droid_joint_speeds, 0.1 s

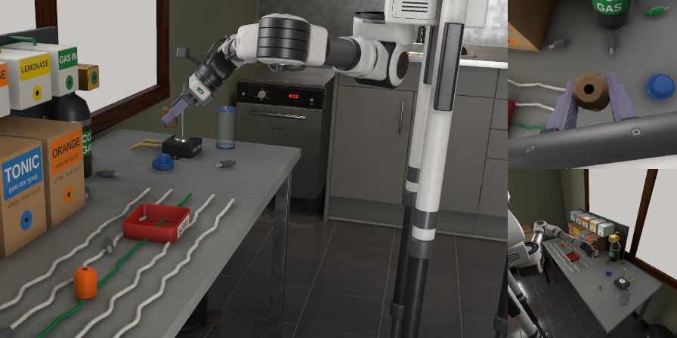R joints -64 102 95 136 131 79 84, 727 23 171, 68 19 -71, 27 -96 1, 33. Torso joints 629. Base. Camera 270 1542 547, 15 -94 -30, -98 -17 4

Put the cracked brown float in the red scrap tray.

[-0.37, -0.04, 0.19, -0.02, 0.15, 0.12, -0.28, 0.75, 0.000, 0.000, 0.000, 0.00]
